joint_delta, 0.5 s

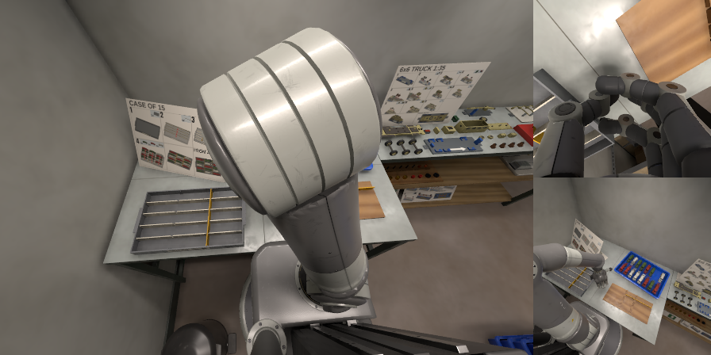R joints -80 18 -62 137 4 49 118, 357 108 96, -9 -11 -99, -57 -81 14, 10, tips 0 -16 176, 30 -19 145, 0 17 178, -30 -20 145. Torso joints 695. Base. Head -5 57. Camera 10 151 771, 54 -4 -84, -8 -100 0

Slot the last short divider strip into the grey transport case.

R699527442499533512448499t500500500i500500500m500500500r500500500 B500500500
